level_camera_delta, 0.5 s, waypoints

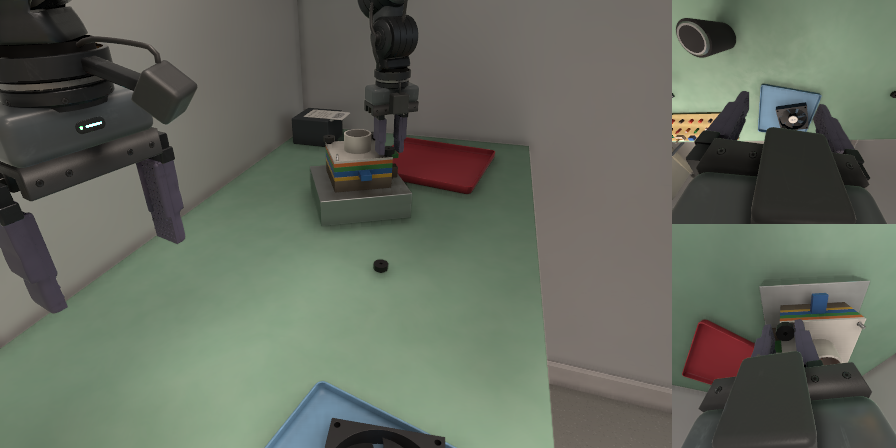R 104 301 844, 0 100 0, -96 0 -30, 31. L -178 185 280, 0 100 0, 53 0 85, 94. Base. Camera 453, -1 50 87, 100 2 0

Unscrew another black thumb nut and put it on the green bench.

R499500500500561500500 L500500500 B500500500
